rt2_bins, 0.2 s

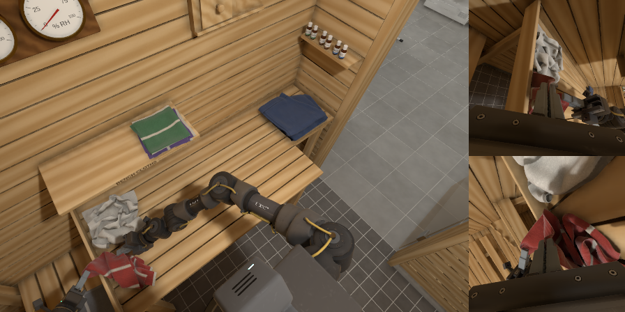R 582 208 89, 30 81 -50, -30 -42 -86, 2. L 585 342 113, 63 -65 -43, -16 -65 74, 2. Base. Camera 122 47 1189, 39 -37 -85, -66 -75 2

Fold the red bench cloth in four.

0 119 118 148 123 107 143 255 121 126 147 138 121 108 254 128 128 128
